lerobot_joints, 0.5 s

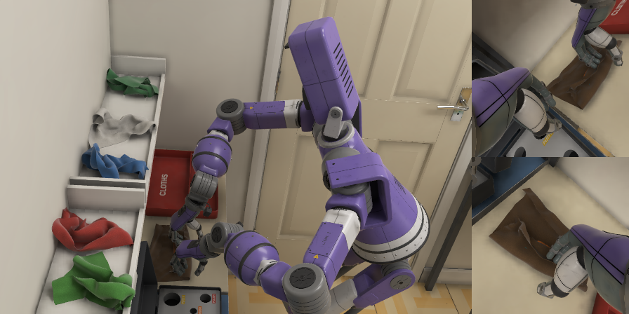R joints 106 20 -100 96 58 -73 80, 479 16 45, -35 -2 -94, 94 6 -35, 47, tips 15 16 125, 21 78 126, 4 78 126, -13 78 122. L joints 101 67 -92 124 46 -49 47, 471 185 104, 0 0 -100, -91 42 0, 25, tips 15 -27 125, 21 -67 125, 4 -67 125, -12 -67 121. Torso joints 375. Base. Camera 472 1266 1305, -7 -80 -59, -100 1 9
{"right_j1.pos": 105.9, "right_j2.pos": 19.5, "right_j3.pos": -100.1, "right_j4.pos": 95.6, "right_j5.pos": 57.7, "right_j6.pos": -73.3, "right_j7.pos": 80.1, "right_grip.pos": 49, "right_thumb_x.pos": 14.8, "right_thumb_y.pos": 15.6, "right_thumb_z.pos": 124.7, "right_index_x.pos": 20.9, "right_index_y.pos": 77.7, "right_index_z.pos": 125.6, "right_middle_x.pos": 4.0, "right_middle_y.pos": 77.8, "right_middle_z.pos": 125.6, "right_ring_x.pos": -12.6, "right_ring_y.pos": 78.2, "right_ring_z.pos": 121.7, "left_j1.pos": 101.3, "left_j2.pos": 67.1, "left_j3.pos": -92.3, "left_j4.pos": 124.3, "left_j5.pos": 45.9, "left_j6.pos": -49.5, "left_j7.pos": 46.9, "left_grip.pos": 26, "left_thumb_x.pos": 15.2, "left_thumb_y.pos": -26.9, "left_thumb_z.pos": 124.6, "left_index_x.pos": 21.1, "left_index_y.pos": -66.8, "left_index_z.pos": 125.5, "left_middle_x.pos": 3.7, "left_middle_y.pos": -66.7, "left_middle_z.pos": 125.4, "left_ring_x.pos": -12.2, "left_ring_y.pos": -67.3, "left_ring_z.pos": 121.5, "t1.pos": 375.4, "forward.pos": 0.0, "left.pos": 0.0, "turn_left.pos": 0.0}

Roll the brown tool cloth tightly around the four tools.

{"right_j1.pos": 105.4, "right_j2.pos": 19.4, "right_j3.pos": -100.3, "right_j4.pos": 95.3, "right_j5.pos": 57.1, "right_j6.pos": -72.9, "right_j7.pos": 80.1, "right_grip.pos": 49, "right_thumb_x.pos": 14.9, "right_thumb_y.pos": 15.6, "right_thumb_z.pos": 124.7, "right_index_x.pos": 20.9, "right_index_y.pos": 77.5, "right_index_z.pos": 125.6, "right_middle_x.pos": 4.0, "right_middle_y.pos": 78.2, "right_middle_z.pos": 125.5, "right_ring_x.pos": -12.6, "right_ring_y.pos": 78.7, "right_ring_z.pos": 121.7, "left_j1.pos": 101.3, "left_j2.pos": 67.1, "left_j3.pos": -92.3, "left_j4.pos": 124.3, "left_j5.pos": 45.9, "left_j6.pos": -49.5, "left_j7.pos": 46.9, "left_grip.pos": 26, "left_thumb_x.pos": 15.2, "left_thumb_y.pos": -27.0, "left_thumb_z.pos": 124.6, "left_index_x.pos": 21.2, "left_index_y.pos": -67.2, "left_index_z.pos": 125.5, "left_middle_x.pos": 3.7, "left_middle_y.pos": -66.8, "left_middle_z.pos": 125.3, "left_ring_x.pos": -12.7, "left_ring_y.pos": -67.3, "left_ring_z.pos": 121.1, "t1.pos": 375.4, "forward.pos": 0.0, "left.pos": 0.1, "turn_left.pos": 0.0}
